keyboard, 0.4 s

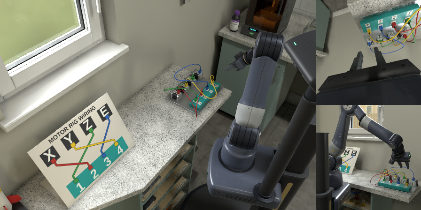R 383 980 1271, -49 75 45, -61 7 -79, 36. Base. Camera 1180, 0 71 71, 100 0 0

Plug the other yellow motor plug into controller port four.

> w1
